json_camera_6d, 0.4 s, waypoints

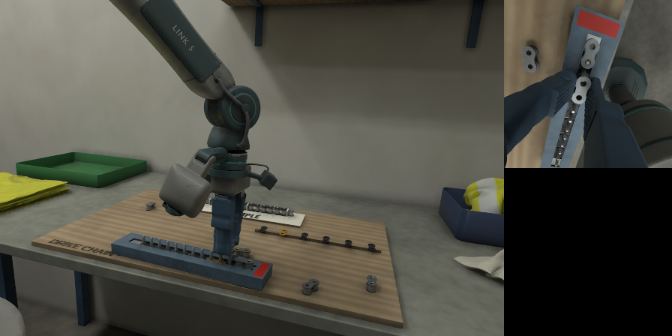R -51 143 614, -7 98 17, -34 14 -93, 16. Base. Camera 345, 5 -97 -22
{"arm": {"position": [-0.051, 0.143, 0.614], "rotation": [0.940, 0.121, -0.320, -0.335, 0.138, -0.932], "gripper": 0.016}, "base": [0.000, 0.000, 0.000]}

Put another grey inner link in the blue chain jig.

{"arm": {"position": [-0.052, 0.154, 0.616], "rotation": [0.940, 0.122, -0.320, -0.335, 0.138, -0.932], "gripper": 0.010}, "base": [0.000, 0.000, 0.000]}
